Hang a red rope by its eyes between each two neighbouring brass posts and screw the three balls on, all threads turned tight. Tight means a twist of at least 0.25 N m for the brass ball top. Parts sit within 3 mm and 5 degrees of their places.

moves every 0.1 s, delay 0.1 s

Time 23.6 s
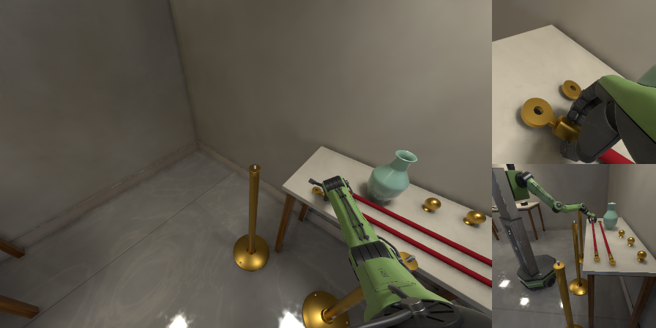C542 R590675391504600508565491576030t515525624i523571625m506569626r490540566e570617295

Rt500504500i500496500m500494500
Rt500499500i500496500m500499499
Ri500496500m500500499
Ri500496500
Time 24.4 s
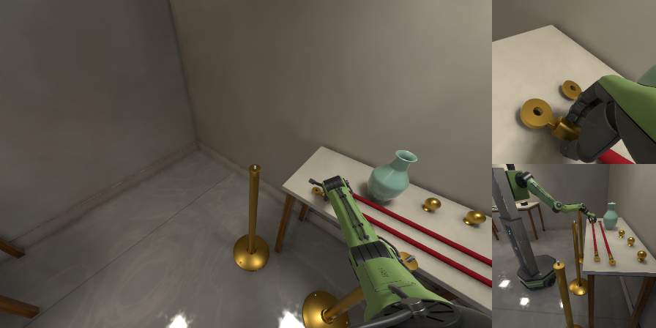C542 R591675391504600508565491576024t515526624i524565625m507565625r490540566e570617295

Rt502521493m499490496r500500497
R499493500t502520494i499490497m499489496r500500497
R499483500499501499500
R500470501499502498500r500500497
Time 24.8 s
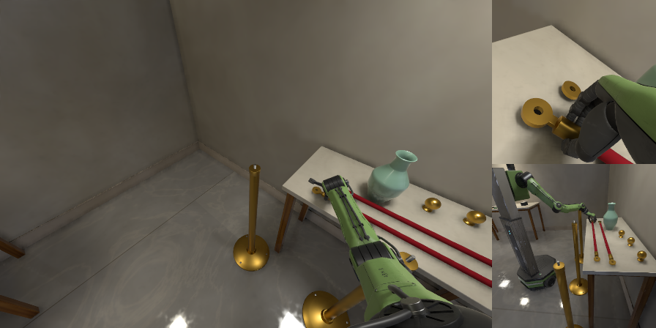C542 R590673391505600508565491575022t515528624i524565625m506564625r490540562e571617295

R500459501500503497500r500500497
R501453502502506499500
R503450503505510501500r500501497
R505453505508513504500
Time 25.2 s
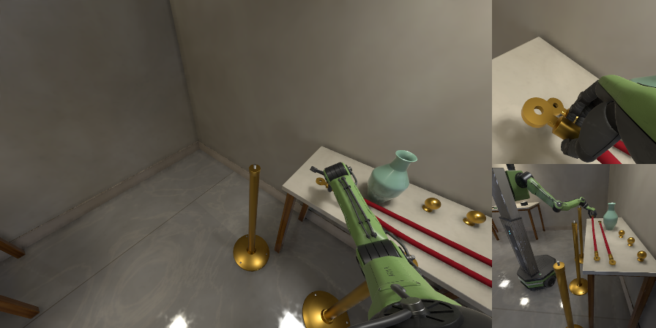C542 R591657392507599509570488571022t515528624i524565625m506564625r490540559e573615295

R506459506509515505500
R507467506509516507500r500501499
R507473506509516507500
R507476505510515508500
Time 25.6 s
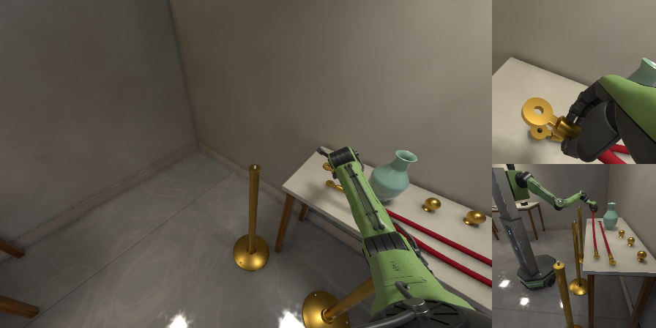C542 R594640395502598522586487550022t515528624i524564625m506564625r490542557e577610298

R507478505510515507500r500501499
R506480504509513507500
R505484504507511506500
R503489503505507504500
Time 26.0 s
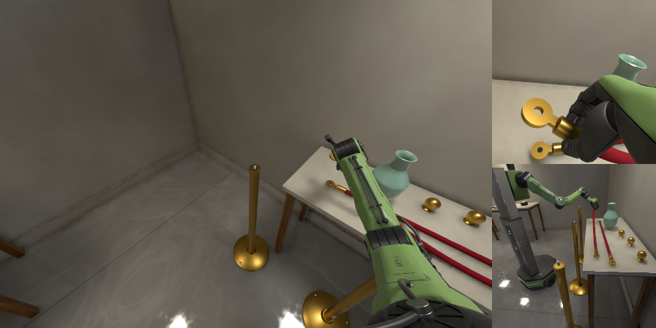C542 R596632398498594534595491531022t515528624i524564625m506565625r490543556e578607300

R501494501
R500498499
R500499499500500500500
hold
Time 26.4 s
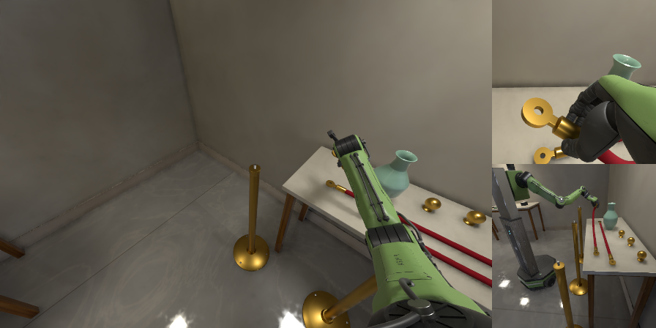C542 R597631398498593536596492528022t515528624i524564625m506564625r490543556e578607301

hold
hold
hold
B503500505
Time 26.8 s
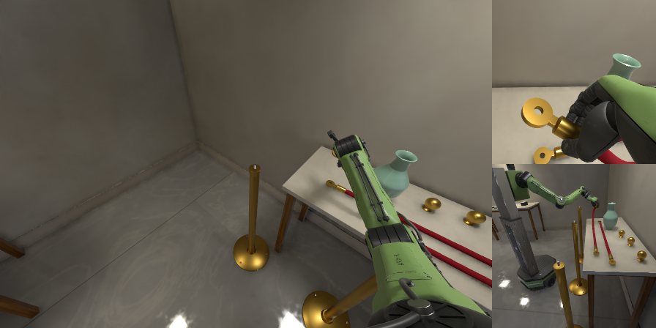C542 R597631398498593536596492528022t515528624i524564625m506564625r490543556e578607301

B511500518
R498499501 B523501537
B533502554
B539502563
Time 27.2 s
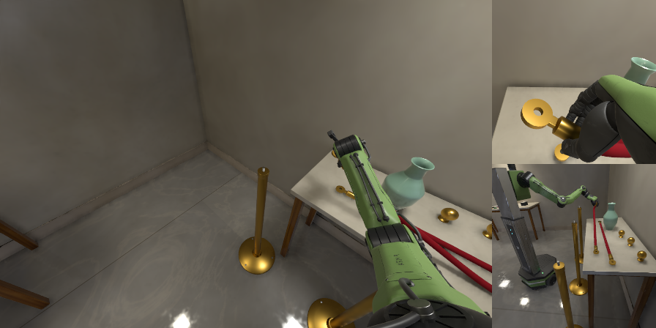C542 R596631399497593537596492528022t514528624i524564625m506565625r490543556e577607302

R497500502 B540502562
B535502556
B526501543
B514501522
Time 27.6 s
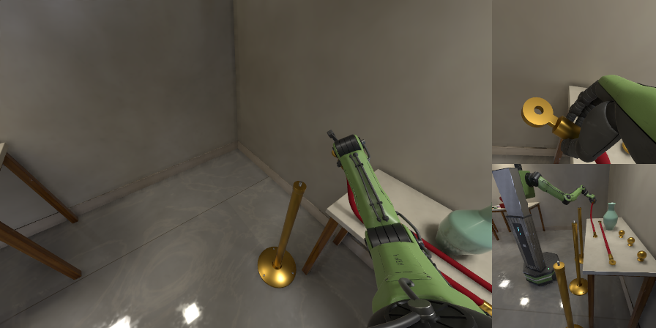C542 R596631398497593536596492528022t515528624i524564625m506564625r490543556e578607300

R502498497
R503498496
hold
hold
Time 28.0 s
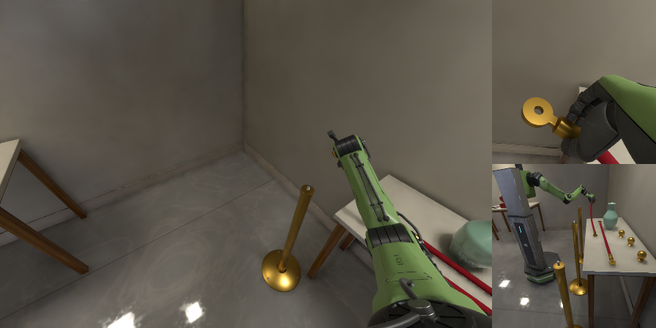C542 R597631398498593536596492528022t515528624i524564625m506564625r490543556e578607301

R498500502
hold
hold
hold
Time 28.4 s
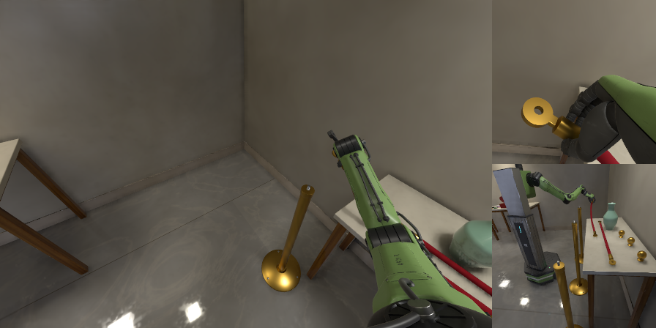C542 R597631398498593536596492528022t515528624i524564625m506564625r490543556e578607301

hold
hold
hold
hold
R493499493498498499500
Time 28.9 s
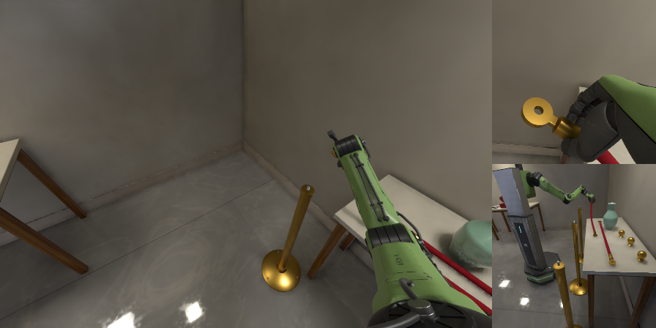C542 R597631398498593536596492528022t515528624i524564625m506564625r490543556e578607301

R486498487495496497500
R479498481492493496500
R475497477491491495500
R471498473490490495500
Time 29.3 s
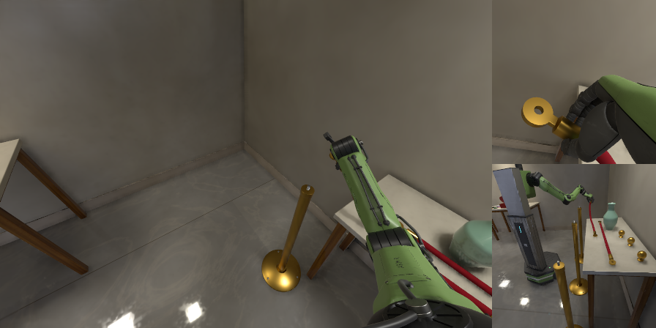C542 R591631392500596529593490535022t515528624i524564625m506564625r490543556e578610297

R468497471490489495500
R467497469490488496500
R467498469490488496500
R467500469491488497500
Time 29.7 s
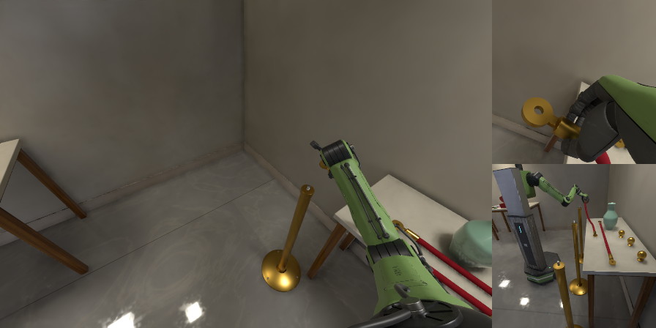C542 R580630381503598517586489549022t515528624i524564625m506564625r490543556e578613294

R469502471492488498500
R476509479494490498500
R485516487496492499500
R493519495498495500500
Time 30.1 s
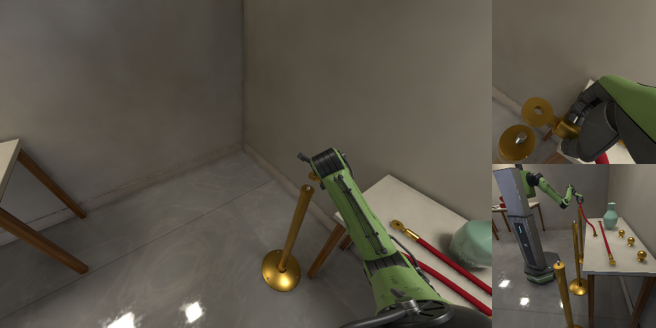C542 R569631369505600507577492563022t515528624i524564625m506564625r490543556e576618289

R498516499500497501500
R499509500
hold
hold
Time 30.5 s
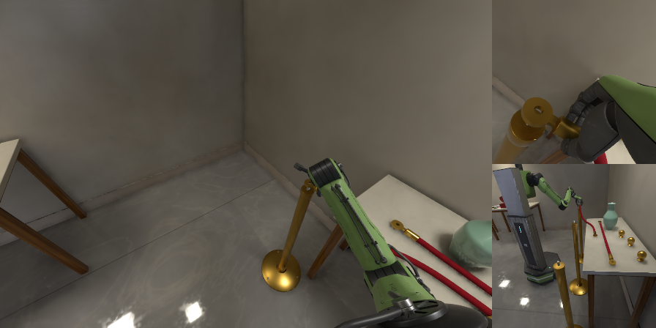C542 R567638367504600506573493567022t515528624i524564625m506564625r490543556e576620285

hold
R501501501500498499500
R502503502501496498500
R502505502
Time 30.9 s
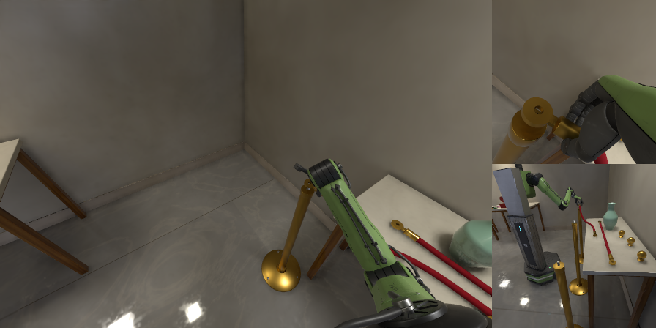C542 R567638368505600507572492569022t515528624i524564625m506564625r490543556e576620285

R501506501500498499500
R500505500500499500500
R500504500
R500504500500499500500
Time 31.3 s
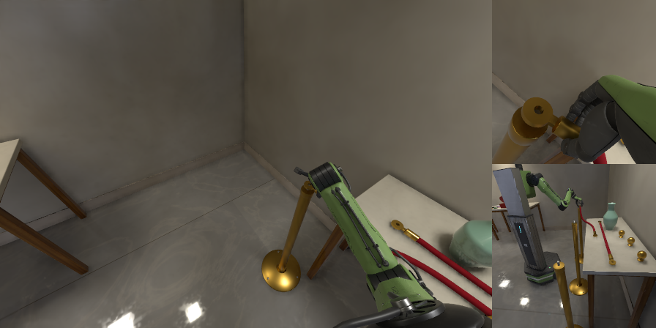C542 R568641368505600507570491571022t515528624i524564625m506564625r490543556e577621283

R500505500
R500506500500499500500
R500506500
R500506500500499500500
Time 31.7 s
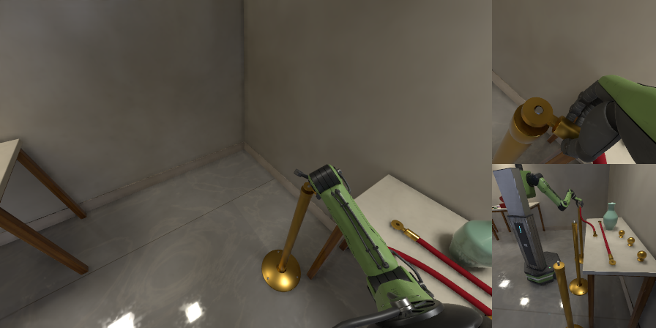C542 R568643368505600507569491572022t515528624i524564625m506564625r490543556e577621282

R500506500
hold
hold
hold
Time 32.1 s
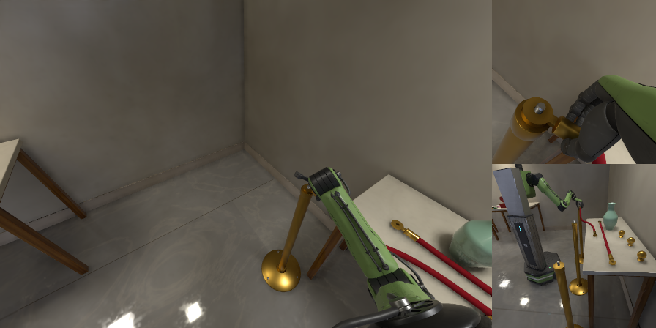C542 R568645368505600507569491572022t516528624i524564625m506564625r490543556e577622281

hold
R497502498500501501500t502515496i499492498m500492496
R496504496500502502500t501505499i499497499m500497499
R495505496499503503500t500499500i500501500m500501500
R495504496499503503500t499499500i500501500m500502500
R495503497499503502500
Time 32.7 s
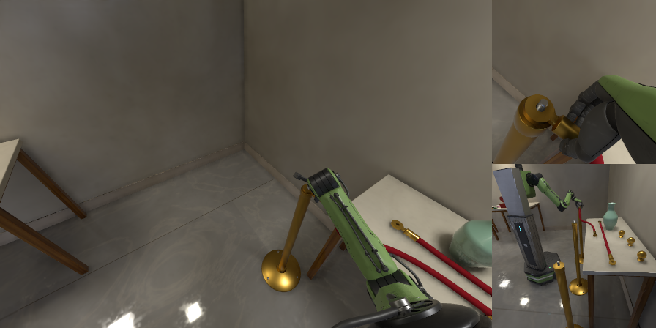C542 R567646367503600507571493570024t517526624i523565625m506564625r490543556e576622281

R496502497500503502500
hold
hold
hold
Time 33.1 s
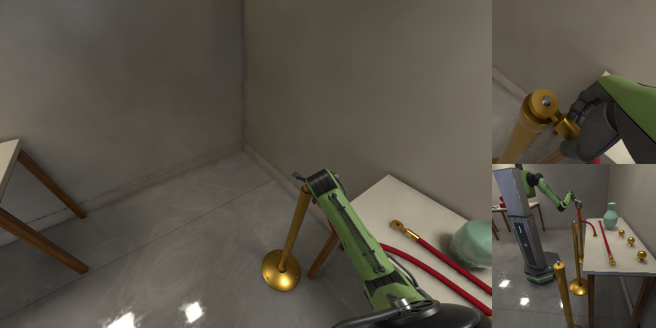C542 R565647366500600506574496568026t516525624i524567625m506566625r490543556e575623281

hold
Rt499493499i500505499m500508500r500499502
Rt499487499i500512499m500512500r500499505
Rt499489500i500514500r500497506
Rt500494500i500507500r500498506
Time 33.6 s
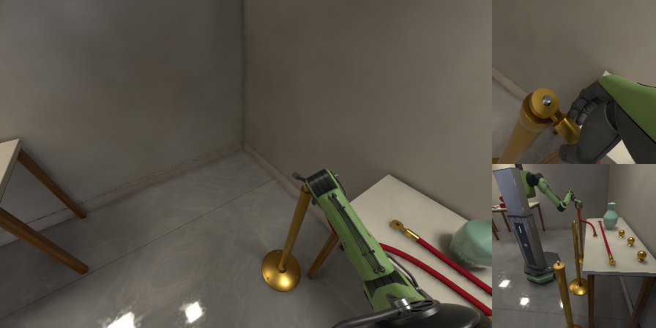C542 R565647366500600506574496568042t515517624i524575625m506575625r490542559e575623281

Rt500500501i500501501r500499505
Rr500500504
R500495500
R500484500500501499500
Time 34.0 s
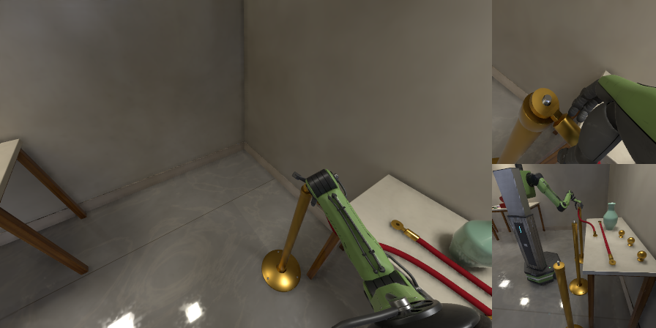C542 R565647366500600506573496568048t515515625i524579625m506578625r490540565e575623281

R499473500500501498500r500500501
R499466500500501498500
R500465500500501498500
R500466500500501498500
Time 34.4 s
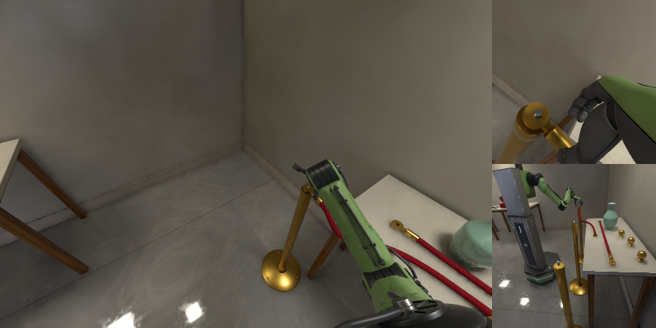C542 R565636366503600507574494567048t515515625i524579626m506578625r490540566e575621284

R500473500
R500486500
hold
R500500500500500500500
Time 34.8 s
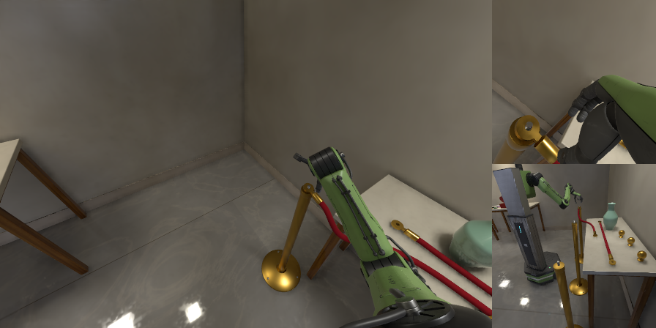C542 R565627366505600506575492566048t515515625i524579626m506578625r490540566e575618290

hold
R500498500
R500493500e500493500
R500484500e500484500
R500477499e500478501
R500473499e500477502
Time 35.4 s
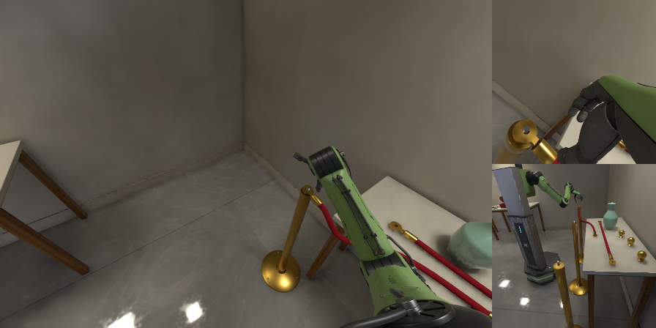C542 R565627366505600506575492566048t515515625i524579626m506578625r490540566e575618290

R500474500e500477502
R500477500e500477501
R500481500e500479499
R500486500e500482497
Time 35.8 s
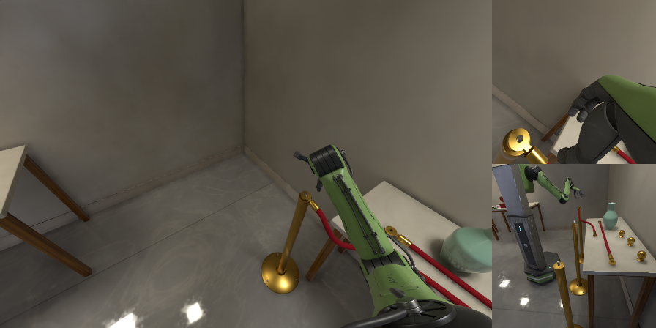C542 R565626366505600506575492566048t515515625i524579626m506578625r490540566e575619290

hold
hold
hold
hold
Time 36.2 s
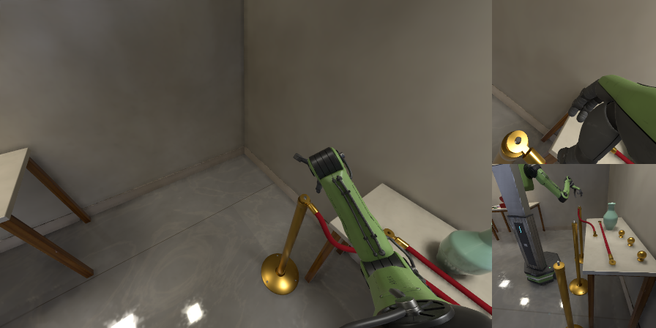C542 R565628366505600506575492566048t515515625i524579626m506578625r490540566e575618290

hold
B500500499
B501500495
B502500487
B504500477
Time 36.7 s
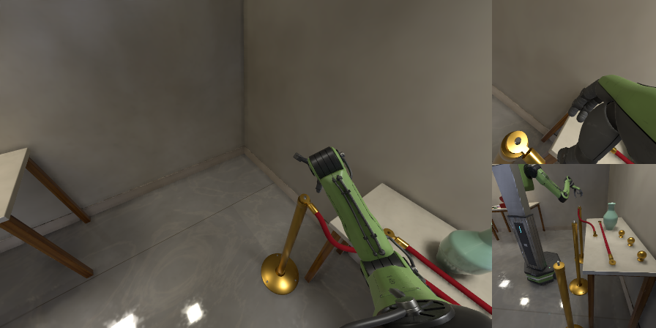C542 R565627366505600506575492566048t515515625i524579626m506578625r490540566e576618290

B505500467
R501500499 B506500459
B508500451
B510500445
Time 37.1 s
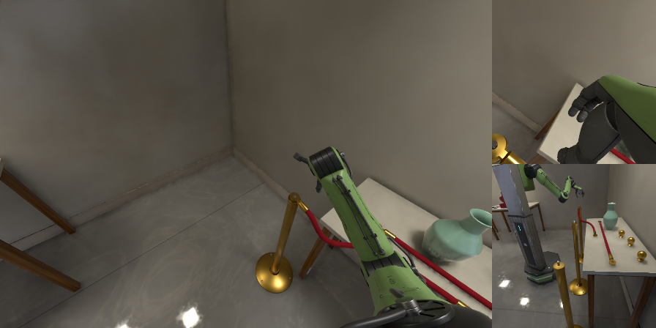C542 R565627366505600506575492566048t515515625i524579626m506578625r490540566e576618289

B511499437
B511499429
R501500499 B512499424
R501499499500500500500 B513499420
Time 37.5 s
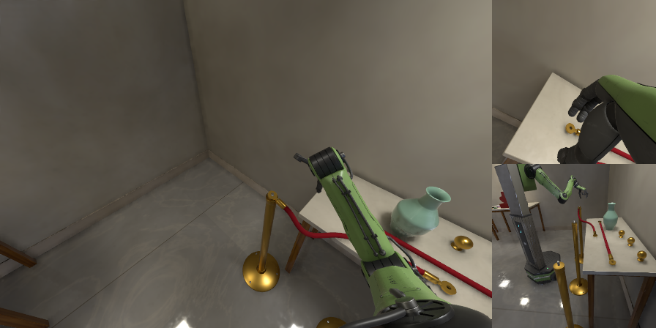C542 R565627366505600506575492566048t515515625i524579626m506578625r490540566e576618289

B515499416
R500500500 B515499412
B515499409
B515498407
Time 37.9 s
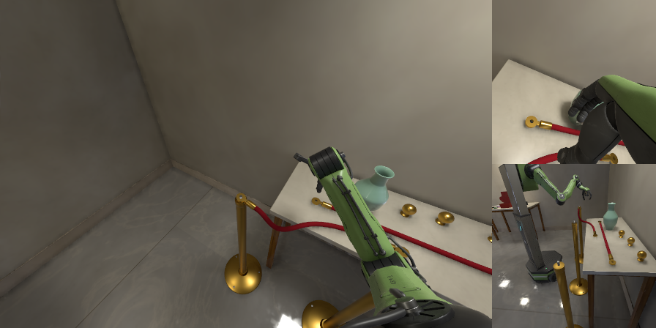C542 R565627366505600506575492566048t515515625i524579626m506578625r490540566e576618289

B516498408
B516498409
B515498410
B514499412
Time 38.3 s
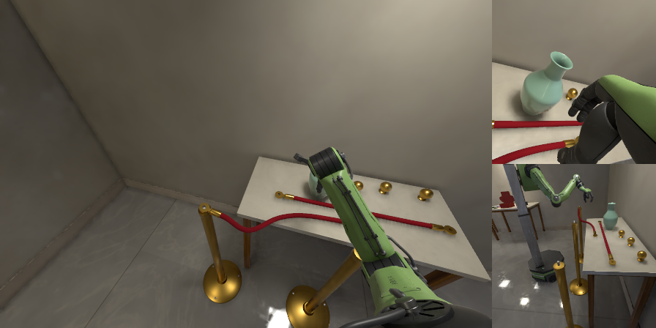C542 R565627366505600506575492566048t515515625i524579626m506578625r490540566e575618290

B514499416
B514499421
B513499425
B512499430
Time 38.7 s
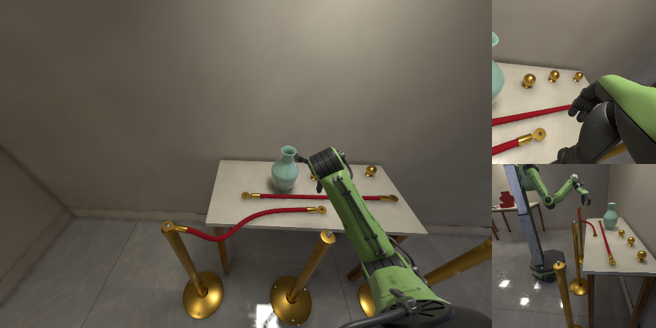C542 R565627366505600506575492566048t515515625i524579626m506578625r490540566e575618290

B511499437
R500499500 B510499444
B508499452
B507499461
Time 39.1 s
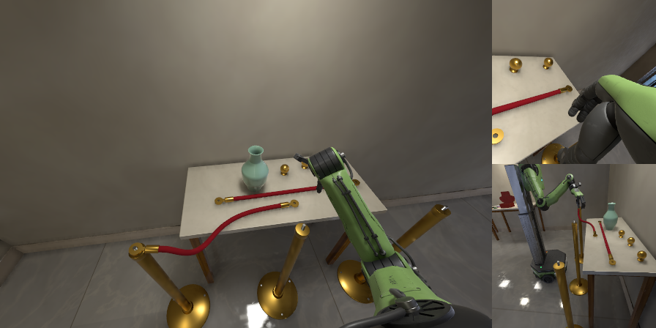C542 R565627366505600506575492566048t515515625i524579626m506578625r490540566e575618290

B505499470
B504499478
R499500500 B502499487
hold
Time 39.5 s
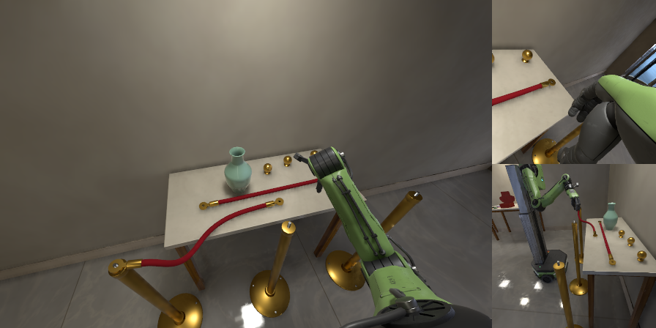C542 R565627366505600506575492566048t515515625i524579626m506578625r490540566e575618290

hold
R498502501500499500500 B500500500
R491511506497493500500
R481523512494486500500
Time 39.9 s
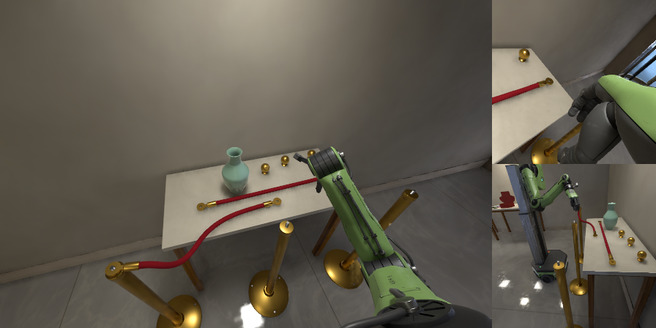C542 R565628366505600506574492567048t515515625i524579626m506578625r490540566e574619290

R472533517492479500500
R467539520492475500500
R464542522493473499500
R462544523494472499500
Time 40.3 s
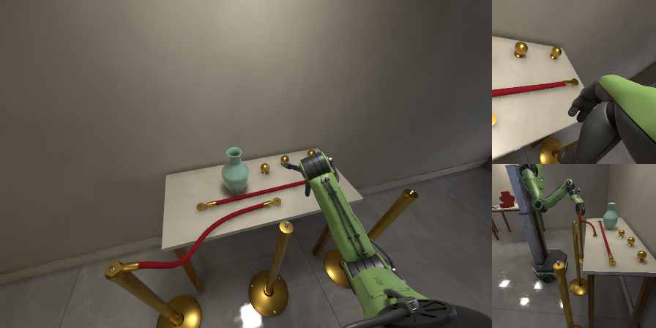C542 R555640372504600497554500584048t515515625i524579626m506578625r490540566e565623290

R460545523496472498500
R460546523498472497500
R460546522500472496500
R460546521501472496500
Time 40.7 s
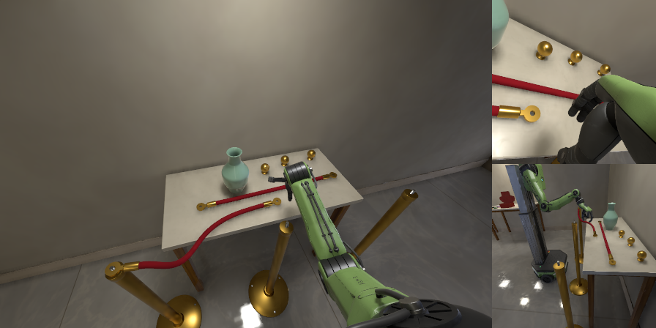C542 R540658381510599492518506598048t515515625i524579626m506578625r490540566e551627292

R463542520503475495500
R467538518504477495500
R473531514505482496500
R479523510505486497500
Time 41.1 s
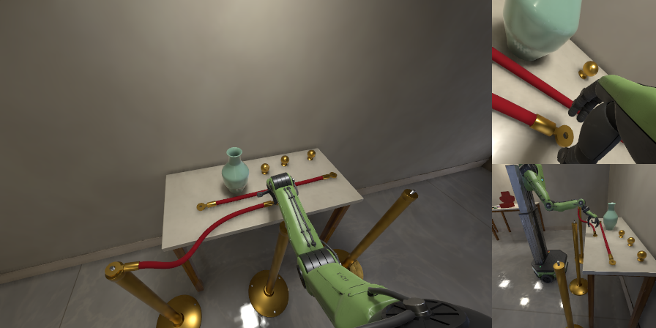C542 R525676390518598500482504598048t515515625i524579626m506578625r490540566e539627295

R488513505
R495505502501497499500
hold
R500499500
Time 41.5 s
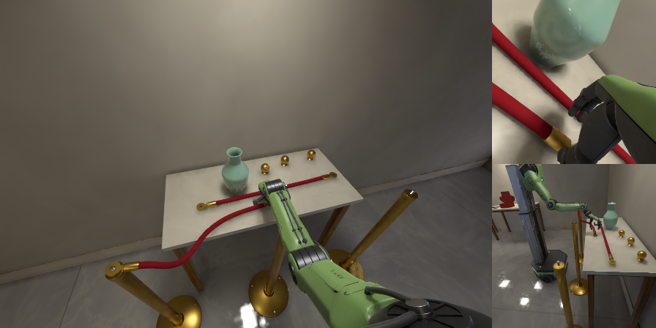C542 R519682393521598506469500595048t515515625i524579626m506578625r490540566e535626296

R500501499t500503500i500496500m500497501
R501508500t500506499i500497500m500498500r500500499
R502516500t500503500i500497500m500497500r499500500
R502519500t501507499i500496499m500496499r500500499
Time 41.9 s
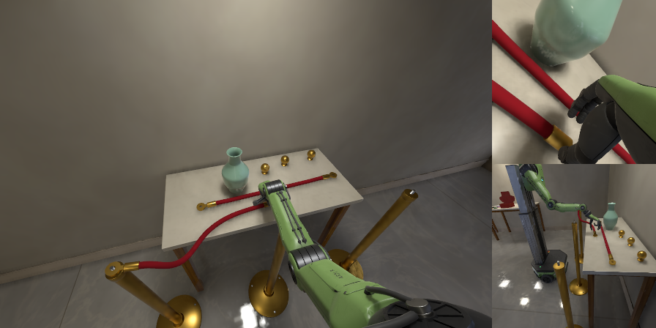C542 R520684393521598506469501595042t515519624i524576626m506576625r490540566e535626297

R501518500t500499500i500499500m500499500r500500501
R500516500
R499513499500500501500
R499507499
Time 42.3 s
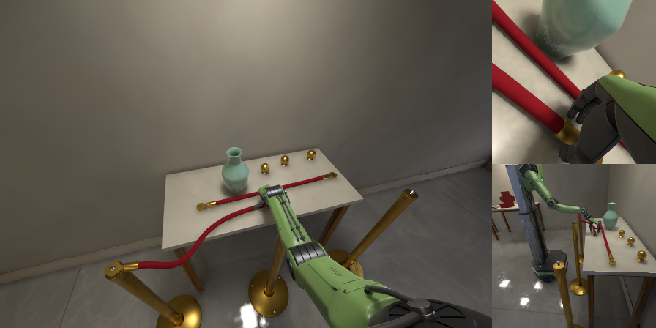C542 R520692393521598506469501595040t515520624i524574626m506574625r490540566e534625298

R500502500
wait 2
Rt500504500i500494500m500495500
hold
Rt500504500i500494500m500495500
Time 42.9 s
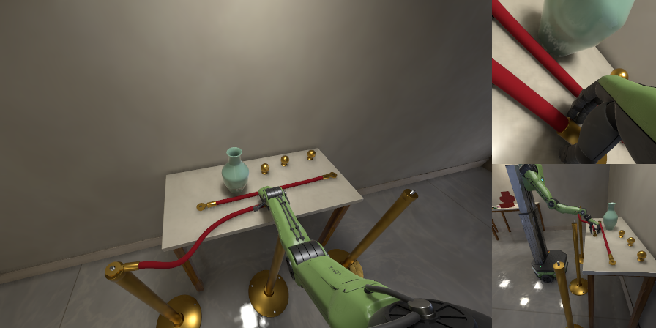C542 R520693393520598506469500595039t515519624i524574626m506574625r490540567e533624298

Rt500504500i500494500m500495500
Rt500504500i500494500m500495500
Rt500504500i500494500m500495500
Rt500504500i500493500m500495500
